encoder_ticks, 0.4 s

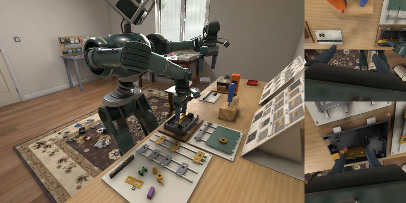R joints 98 15 -114 106 -88 67 -92, 377 -13 54, 0 0 -100, 1 -100 0, 60. L joints 89 55 -68 113 -81 110 -132, 401 237 246, -1 0 -100, -22 -98 0, 110. Torso joints 379. Base. Camera 699 -649 454, -57 71 -42, 79 61 -3
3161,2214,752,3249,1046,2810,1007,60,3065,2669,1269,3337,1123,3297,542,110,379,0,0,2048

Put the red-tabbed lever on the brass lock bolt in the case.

3156,2196,750,3250,1034,2806,1030,50,3065,2669,1269,3337,1123,3297,542,110,379,0,0,2048
